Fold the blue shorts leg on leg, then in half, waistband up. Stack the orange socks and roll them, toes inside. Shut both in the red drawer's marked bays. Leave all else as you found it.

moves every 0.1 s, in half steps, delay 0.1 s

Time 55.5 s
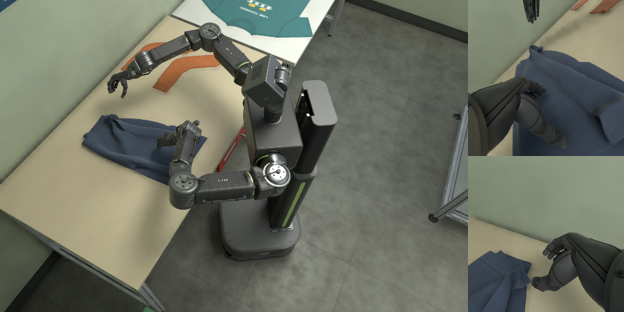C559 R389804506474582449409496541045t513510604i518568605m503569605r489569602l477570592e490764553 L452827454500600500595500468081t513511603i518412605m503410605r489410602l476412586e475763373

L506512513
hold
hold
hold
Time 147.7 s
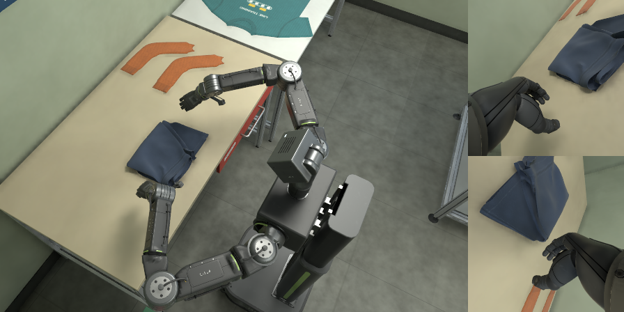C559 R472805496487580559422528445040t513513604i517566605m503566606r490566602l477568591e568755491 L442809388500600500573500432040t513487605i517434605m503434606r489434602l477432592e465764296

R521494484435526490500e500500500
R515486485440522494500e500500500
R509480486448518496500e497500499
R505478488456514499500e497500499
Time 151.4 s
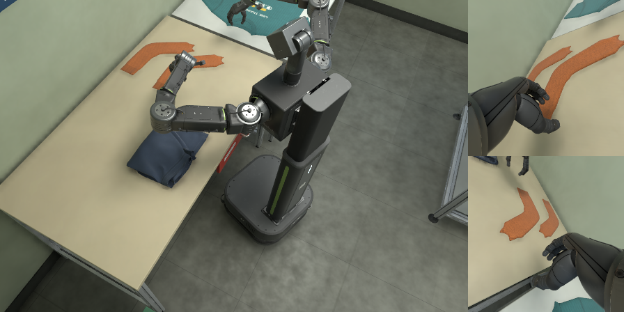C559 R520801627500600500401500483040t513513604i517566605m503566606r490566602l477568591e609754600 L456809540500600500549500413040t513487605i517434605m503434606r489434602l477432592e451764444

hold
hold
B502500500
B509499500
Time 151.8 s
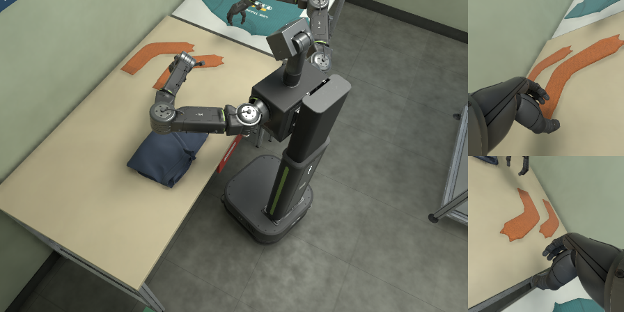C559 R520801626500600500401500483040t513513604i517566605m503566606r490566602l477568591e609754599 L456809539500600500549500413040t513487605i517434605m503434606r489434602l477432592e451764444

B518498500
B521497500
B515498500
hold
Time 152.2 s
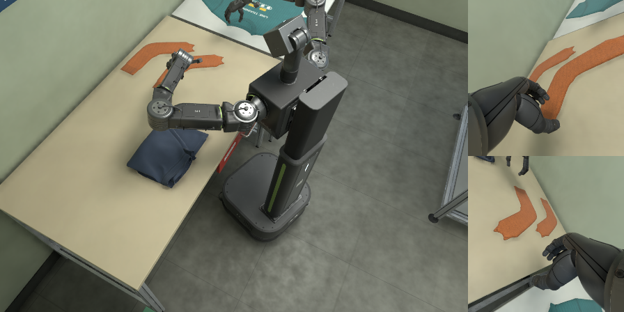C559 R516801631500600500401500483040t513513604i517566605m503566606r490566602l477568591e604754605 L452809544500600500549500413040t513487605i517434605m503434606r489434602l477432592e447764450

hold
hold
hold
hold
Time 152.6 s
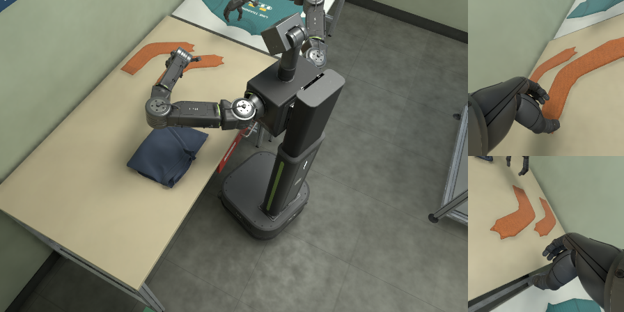C559 R516800631500600500401500483040t513513604i517566605m503566606r490566602l477568591e605754606 L452808545500600501549501413040t513487605i517434605m503434606r489434602l477432592e446764450

hold
hold
hold
hold
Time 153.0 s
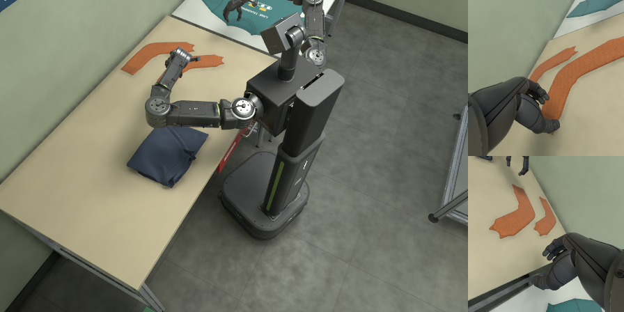C559 R515802632500600500401500483040t513513604i517566605m503566606r490566602l477568591e604754606 L451809546500600500549500413040t513487605i517434605m503434606r489434602l477432592e446764450

hold
hold
R493500496t500501500i500499500m500499499r500496500l500496500 L490498502t500499500i500501500m500502500r500504500l500504500
R481500493500502500500t500509499i500496500m500497499 L479498505500498500500t500491499i500504500m500503499
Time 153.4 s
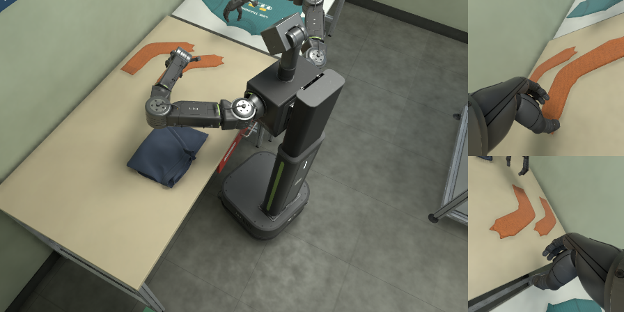C559 R515801632500600500401500483040t513513604i517566605m503566606r490566602l477568591e604754606 L452809545500600500549500413040t513487605i517434605m503434606r489434602l477432592e446764450

R459506488500504500500t500502500i500498500m500497500r500498500 L455500512500496500500t500497500i500502500m500503500r500502500l500500499
R439512483500506500500t500505500i500498500m500499500r500498500 L434504517500494500500t500495499i500503500m500502500r500501500l500501500
R423518479501508501500t501514497i500492499m500495499r500499500 L416506524500492500500t501486497i500508499m500505499r500501500l500501500
R416522475501508501500t500502500i500499500m500499500 L407508527500490500500t500498500i500501500m500501500
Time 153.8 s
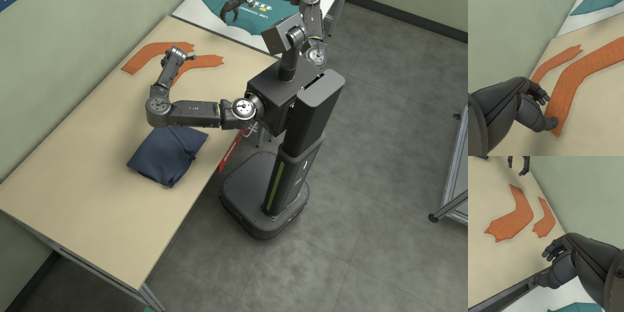C559 R509802631500600499401500485033t513517604i517563605m503563605r490563602l477564591e599754606 L445809547500600500551500414032t513482604i517437605m503437605r489437602l477434592e446765452

R412524473501510501500t500496501e419500492 L404510530501490501500t500504501
R412528470500510500500e415502487 L404512530501490501500
R412530470501510501500e415508485 L406516531501490501500
R415534470501508501500e415516482 L409518534500492503500
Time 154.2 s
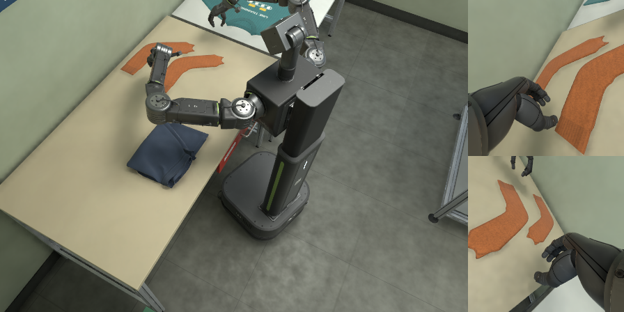C559 R494807627500600499400500491030t513518604i517561605m503562605r490562602l477564591e585754605 L428811553501600500555499417030t513481604i517439605m503438605r489438602l477436592e446766457

R415540470501508501500e413522478 L410524536500492503500
R416544469501508501500e413528475 L413530536500492503500
R417550468e412536470 L416538535501492501500
R419552466501506501500 L419544535501492501500
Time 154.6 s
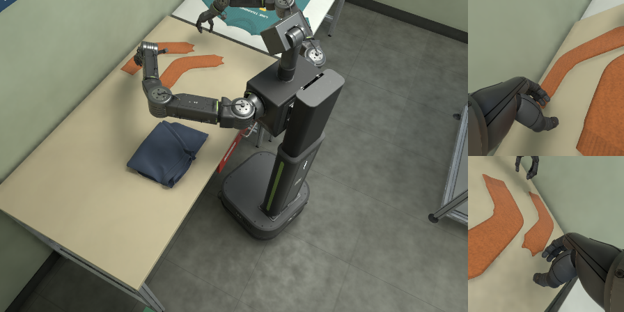C559 R478814622501600500400501495032t513517605i517562605m503562605r490562602l477564591e571757601 L412815559501600499559499420032t513483605i517438605m503438605r489438602l477436592e446768467

R423554467501506501500 L424548535
R432552470501506501500 L431548531501494504500
R450540477501506501500 L450538524
R467528482 L468526516500496503500
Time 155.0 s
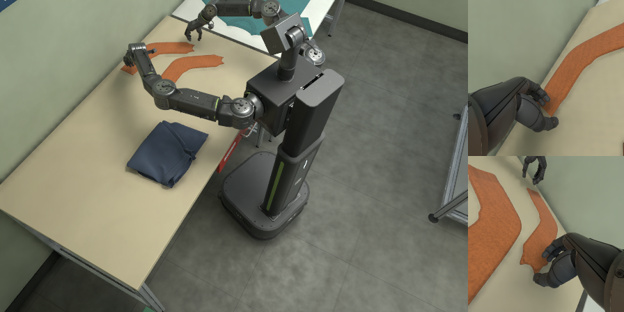C559 R464823617501600500400501499032t513517605i517562605m503562605r490562602l477564591e557764595 L398823565501600500562499422032t513483605i517438605m503438605r489438602l477436592e449774482

R486514489 L486512509
hold
L503500500
hold
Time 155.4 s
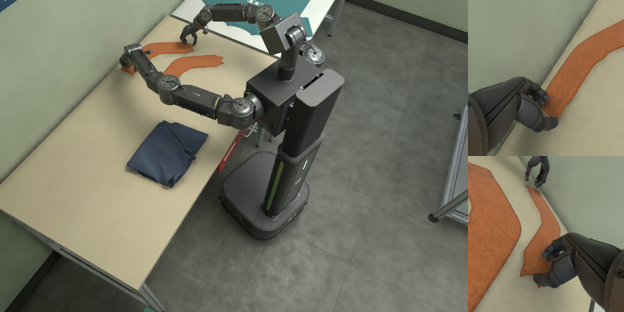C559 R460827615500600500400500501032t513517605i517562605m503562605r490562602l477564591e552768592 L393827568501600500563499423032t513483605i517438605m503438605r489438602l477436592e452777489

hold
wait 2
L507496498
R504498499
hold
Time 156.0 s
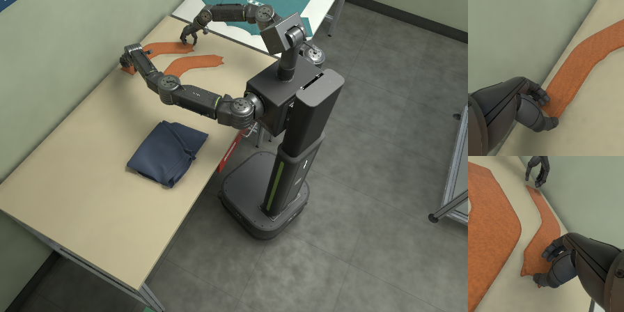C559 R460827615500600500400500501032t513517605i517562605m503562605r490562602l477564591e552768592 L393827568500600500564500423032t513483605i517438605m503438605r489438602l477436592e452777489

hold
R504506499 L506506500
R506512500 L507514501
R506518500 L509518503501500501500
R506520500 L507518504
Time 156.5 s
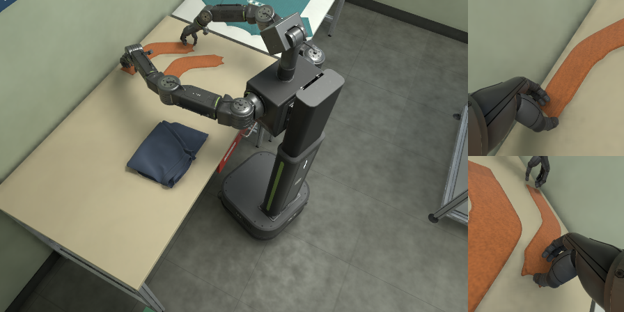C559 R460828615500600500400500501032t513517605i517562605m503562605r490562602l477564591e552768592 L394828568500600500564500423032t513483605i517438605m503438605r489438602l477436592e452777489

R506520500 L507520504
R504518499 L509520503
R503512500
L506504500
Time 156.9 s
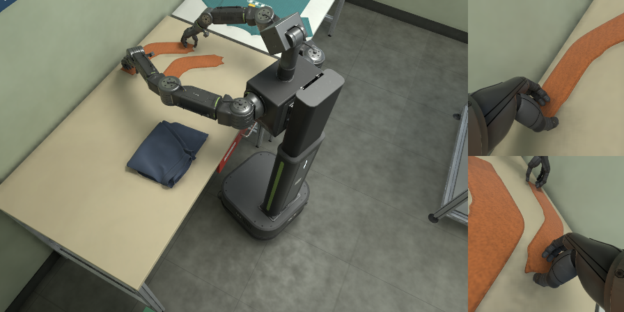C559 R460832615500600500400500501032t513517605i517562605m503562605r490562602l477564591e552771592 L394832569500600500564500423032t513483605i517438605m503438605r489438602l477436592e453779490

R504500499
hold
hold
hold
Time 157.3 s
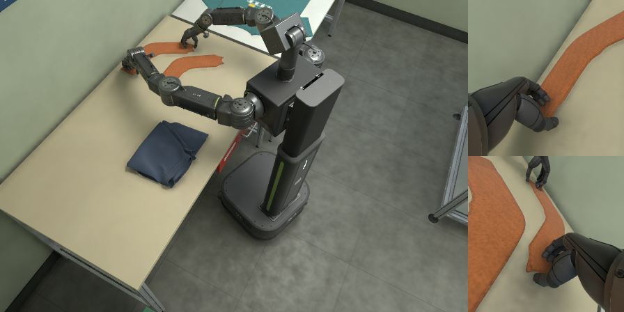C559 R460833615500600500400500501032t513517605i517562605m503562605r490562602l477564591e552771592 L395833569500600500564500423032t513483605i517438605m503438605r489438602l477436592e453780490

L504500499
R503502497 L504502499
hold
R503504497 L503502497
R504504499 L503504497
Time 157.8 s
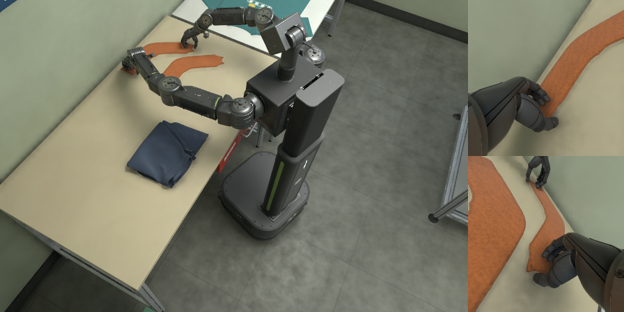C559 R460833615500600500400500501032t513517605i517562605m503562605r490562602l477564591e552771592 L395833569500600500564500423032t513483605i517438605m503438605r489438602l477436592e453780490

R504504499
R504504499 L506504497
L506504497
hold
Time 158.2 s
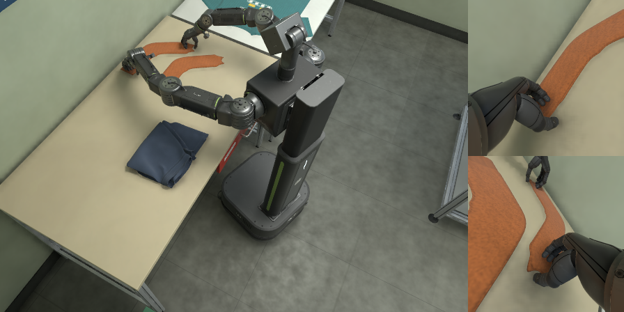C559 R460833615500600500400500501032t513517605i517562605m503562605r490562602l477564591e552772592 L395834569500600501564501423032t513483605i517438605m503438605r489438602l477436592e453780490

L504504499
hold
Ri500499501 Li500501501
Rm500500501
hold
Li501501500
Ri501500500
hold
Rt500504500i500495500m500497500r500497500l500496500 Lt500497500i500505500m500503501r500503500l500502500
R501504499t500506500i500493500m500494500r500495500l500494500 L503504500t500495500i500506500m500505500r500505500l500504500
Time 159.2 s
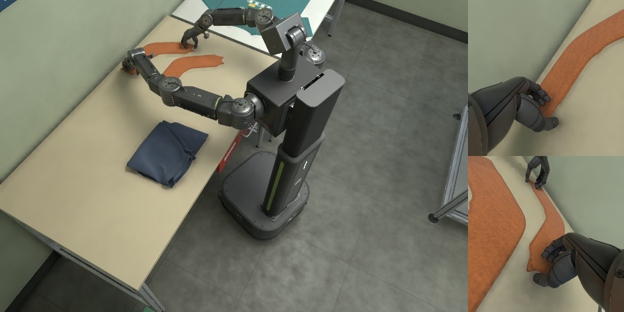C559 R460833615499600500400499501032t513517605i518561606m503561606r490562602l477564591e552772592 L395834569499600501564501423031t513483605i518439606m503438605r489438602l477436592e453781490

R499504499r500495500l500494500 Lt500495500i500507500m500505500r500505500l500504500
Rt500505500i500492500m500494500r500495500l500495500 L501504499t500495500i500507500m500506500r500505500l500505500
R499504499t500505500i500493500m500494500r500495500l500495500 L501504499t500495500i500507500m500505500r500505500l500505500
R499504499500500500500t500505500i500493500m500494500r500495500l500495500 L500504500i500507500m500505500r500505500l500505500
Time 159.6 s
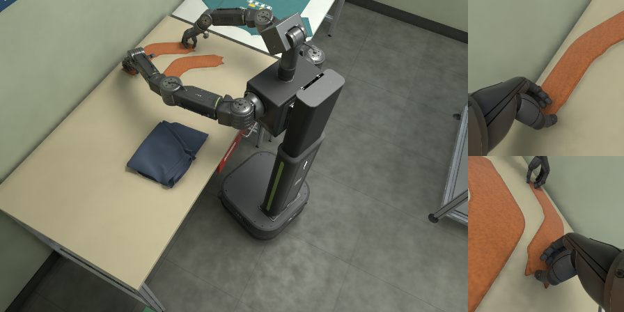C559 R460833615500600500400500501018t513523605i518553606m503555606r490556602l477557591e551772592 L394834570500600501564501423019t513477605i518446606m503445605r489444602l476442592e453781491

R497504497t499505500i500492499m500494500r500495500l500495500 Lt500495500i500507499m500505500r500505500l501506500
Rt499505500i500492500m500494500r500495500l500495500 L501504501t500495500i500507499m500505500r500505500l501506500
R500504497t500506500i500493500m500494500r500495500l500495500 Lt500495500i500506500m500505500r500505500l500506500
R499504499t500506500i500494499m500495500r500495500l500495500 L501502499t499495500i500505500m500505500r500506500l500506500
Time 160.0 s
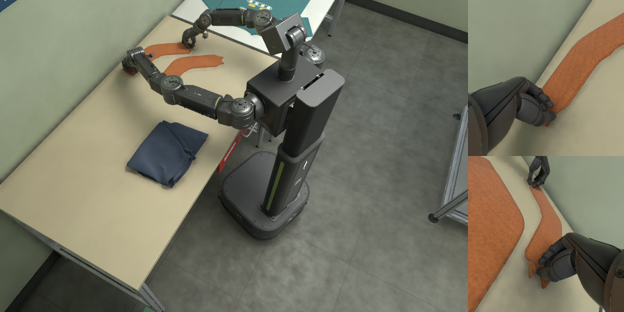C559 R459833615499600500400499501004t512529605i518544606m503547605r490550602l476551591e550773591 L394834570500600501564501423006t513471605i518455605m503452605r489450602l477449592e454781493

R499504499t500506500i500495499m500495500r500495500l500495500 L501502499t499495500i500505499m500505500r500506500l500506500
R499504499t500507500i500496499m500495500r500495500l501495500 L500504500t500494500i500505498m500505500r500506500l500506500
R499504499t500509499m500495500r500495500l501495500 Lt500494500m500505500r500506500l500506500
Rt500512497i499496499m500497499r500494500l500494500 Lt500493499m500505500r500505500l500505500
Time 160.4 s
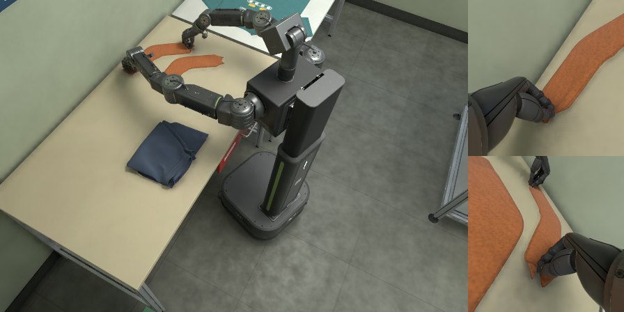C559 R458833615499600500400499501000t513532606i518541605m503542606r490544602l477545592e549774590 L394834570500600501564501423000t513468605i518460605m503457605r489457603l476456592e455781494

Rt502526490i498489495m501493497l500496500 L503504500t501488497i499501500m500501499
Rt504537482i497482491m501490495 Lt502477490i498508496m501504497
Rt505538479i497479489m501489494 Lt504467482i498516492m501507495
R503502497 Lt506467480i498518491m501509495
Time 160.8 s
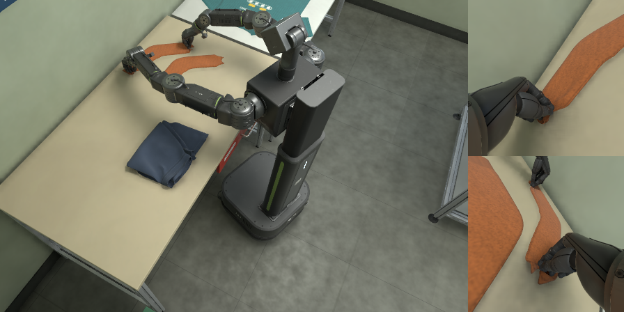C559 R458833615499600500400499501000t510540604i518541605m504539605r490539603l477540592e549774590 L394834571500600501564501423000t511461604i517459605m504459604r489461603l476460592e455781495

R503502497 Lt506471482
hold
Lm502508496
Lt506473484m502508496
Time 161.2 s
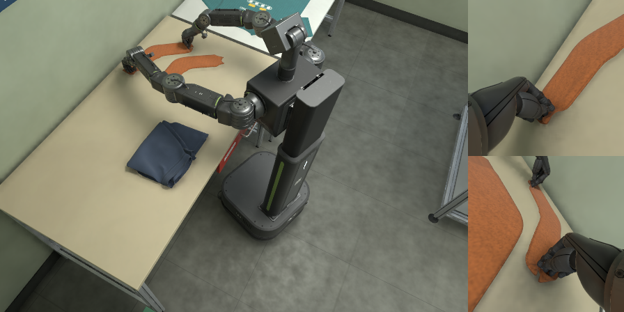C559 R458833615500600500400500501000t511541604i518539605m503538605r490539602l477540592e549774590 L393834571500600501564501423000t511456602i518461604m502460604r489462603l476460592e456781495

hold
Lt506474484
Li497517491
L503502497m499509495
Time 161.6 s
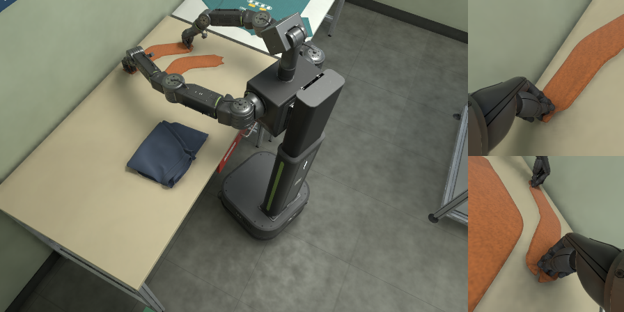C559 R458833615500600500400500501000t511542604i518539605m503538605r490539602l477540592e549774590 L393834571500600501564501423000t513456603i519460605m506459605r489462603l476460592e455781495

hold
hold
Lm502508496
hold
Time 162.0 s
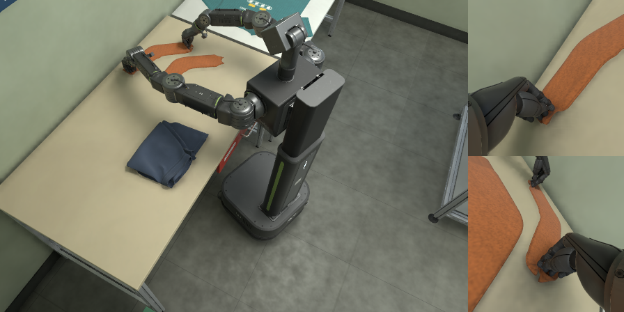C559 R458833615500600500400500501000t511542604i518539605m503538605r490539602l477540592e549774590 L393834571500600501564501423000t511454602i518461605m502461604r489462603l476460592e456781495

hold
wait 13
R503500497 L504498496
R503496497 L504494496
R504490496499500499500 L504488496
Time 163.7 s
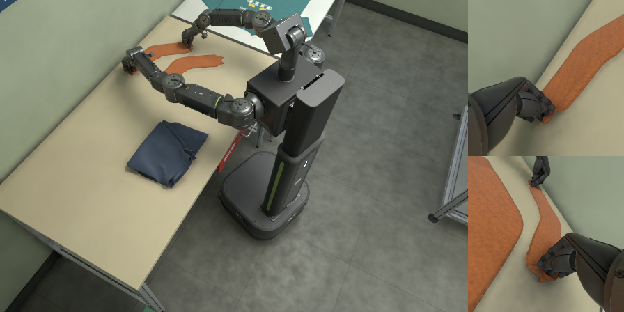C559 R458833615500600500400500501000t511542604i518539605m503538605r490539602l477540592e549774590 L393834571500600501564501423000t512454602i518460605m504461604r489462603l476460592e455781495

R504484496 L507480496
R506478494t506530482 L510476496499500501500
R507476493 L511474497
R508476494 L510474496
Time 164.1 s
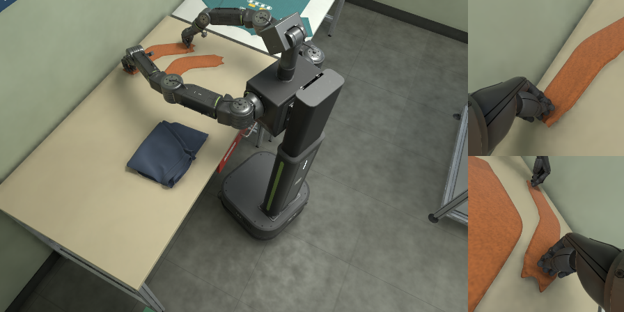C559 R458831615500600500400500501000t511544603i518540605m503538605r490538602l477540592e549772590 L394832571500600500564500423000t512453602i518460605m504461604r489462603l476460592e454780493

R508478494 L511474497
R508476494t501493501i499501500m500504500r500504500l500504500 L513476496t500510503i500498500m499498501r500496500l500496500
R507478493 L513476496t500510504m498498501
R507480493 L513480496t500505502i500500499m498499501
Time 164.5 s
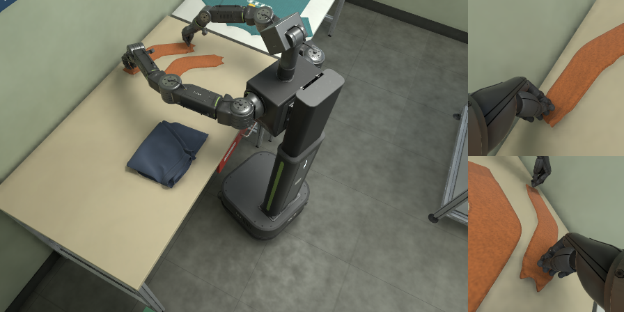C559 R459828614500600500400500501000t512544603i518540605m503538605r490539602l477540592e551769592 L395828570499600500564500423000t512453602i518460605m504460605r489462603l476460592e453777491

R506484494t501505497i500494498m500499500 L511484497t499507502i500499500m499499501
Rt501505497i500494498m500499500 Lt499509502i501498501m500498501
Rt500498500i500499500m500501501 Lt499508502i501499501
Rt499494501i500502500m500502501
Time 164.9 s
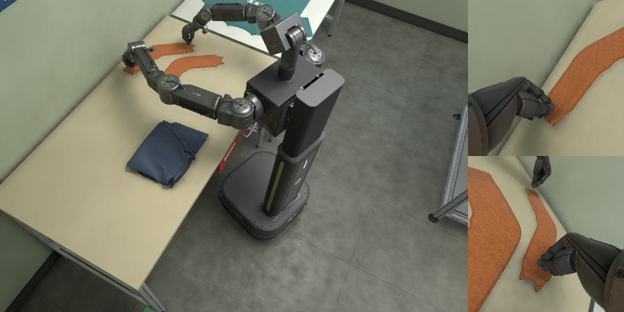C559 R459825613500600500400500501000t512543602i519541605m503540604r490542602l477544592e552767592 L396825570499600500564500423000t511455602i519459604m502460605r489458603l476456592e452776489

Rt499495500 Lt498507502i501499501
Rt499497500
Rt499499499i501501500m499502501
Lt497509502i501498501
Rt498499500
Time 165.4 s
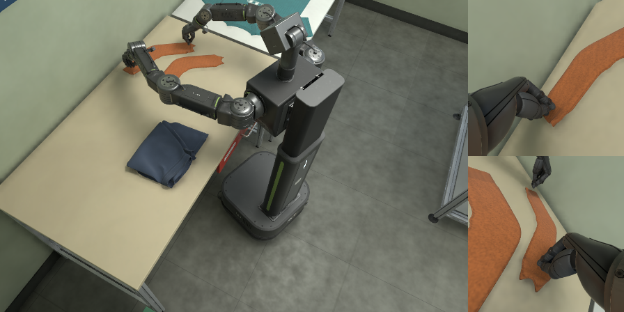C559 R459825613500600499400500501000t512540601i519540605m503539604r490542602l477544592e552767592 L396825570499600500564500423000t512456602i520459605m503460605r489458603l476456592e452776489

Lm499498501
Rt498498500i501503501 Lt497507501
Lt496506501i502498501
Ri502503501
Lt497505501m500498501
Rt497498500
Rm499503502 Lt496504501i501499500
hold
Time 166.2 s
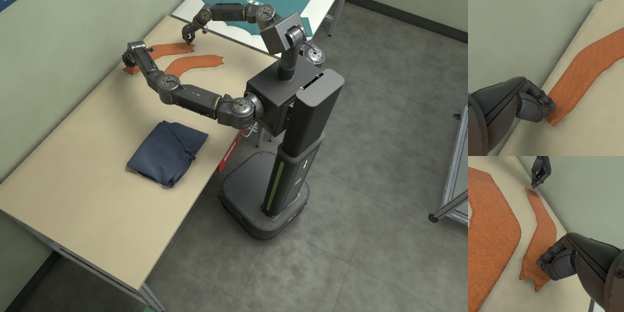C559 R459825613500600499400500501000t512540600i521541605m502539604r490542602l477544592e552767592 L396825570499600500564500423000t512457600i522459605m503461605r489458603l476456592e452776489

Rt497496500i501504501m499505502r500501500l500501501 Lt496505502i500498501m499496502r500499500l500499500
Rt497483503i502514503m499514504r499513502l498511502 Lt496517504i501489503m499487503r499489501l497490502
R501498499t497466503i502530503m498529504r497528502l498526501 L506498500500498500500t496532504i502476504m498472504r499475501l499478502
R499498499t499463501i501533501m499532501r498532500l500530499 L506496500t496537502i501470501m499471502r499473500l501475500
R497498500t501474500i499524500m501524498r501522498l500521498 L507496501500498500500t500526499i500479499m501481499r501482499l502481498
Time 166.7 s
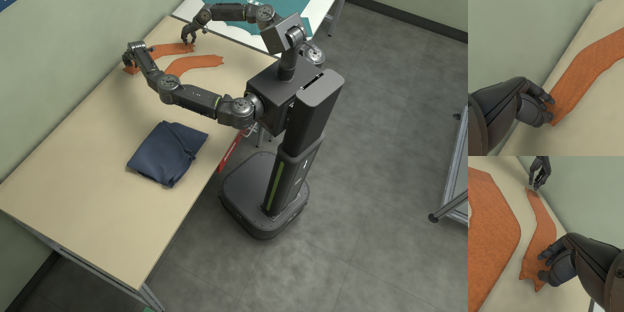C559 R459825613500600500400500501029t509518604i523559609m501560609r488561605l474561594e552767592 L396825570500600500564500423022t509477605i524443609m501443608r488441604l474441595e452776489

R494498500t502487499i497515498m502513497l502511497 L507494504500496500500t501513499i499487498m502489498r501491499l502490498
R493498502501502501500t502496500m502505498r502504499l502505498 L509496506t502505500i498492498m501494498r501495499l501493498
R492498500i498504498 L510494504500496500500i498493498m501496499
R493498502t501501501i499501499 L510496504500496500500t502500500i497494497
